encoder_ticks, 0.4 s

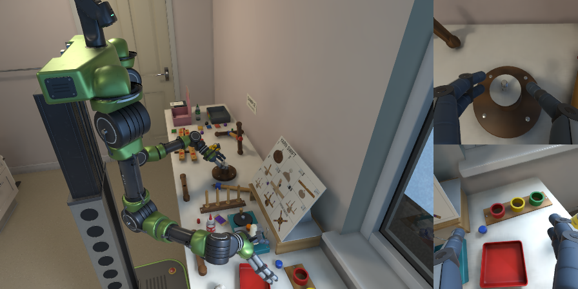R joints 49 -8 112 59 -87 45, 478 -451 172, 73 -23 -64, -31 -95 0, 126, tips 0 -75 146, 12 74 147, -12 74 147. L joints 21 -8 99 52 -74 38, 547 275 81, 74 4 -67, -6 -99 -12, 64, tips 0 41 146, 12 -39 147, -12 -41 147. Torso joints 748. Base. Camera 152 -980 996, 23 83 -51, 96 -28 -2
2608,1952,3321,2720,1055,2566,126,0,-75,146,12,74,147,-12,74,147,2287,1954,3173,2638,1202,2476,64,0,41,146,12,-39,147,-12,-41,147,748,0,0,2048

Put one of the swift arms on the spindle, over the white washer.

2608,1952,3321,2720,1055,2565,126,0,-75,146,12,74,147,-12,74,147,2323,1908,3267,2633,1167,2517,64,0,41,146,12,-39,147,-12,-40,147,748,0,0,2048
